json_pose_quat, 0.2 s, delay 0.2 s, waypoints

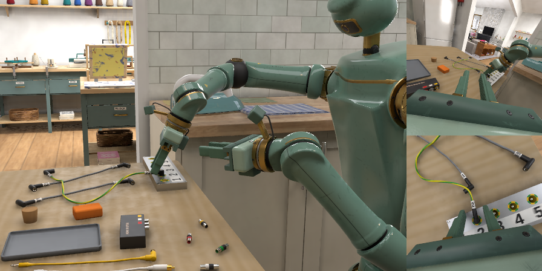R 684 -137 844, 45 -1 -89, -2 -100 0, 40. L 570 136 959, 73 -68 -8, -68 -73 6, 24. Camera 687 1070 1192, -11 -97 -21, -99 11 1
{"right": {"position": [0.684, -0.137, 0.844], "rotation": [0.002, 0.973, -0.010, 0.232], "gripper": 0.040}, "left": {"position": [0.570, 0.136, 0.959], "rotation": [0.269, 0.692, -0.249, 0.622], "gripper": 0.024}}

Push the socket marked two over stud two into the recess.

{"right": {"position": [0.670, -0.137, 0.902], "rotation": [0.004, 0.973, -0.010, 0.231]}, "left": {"position": [0.570, 0.137, 0.959], "rotation": [0.273, 0.690, -0.246, 0.624]}}
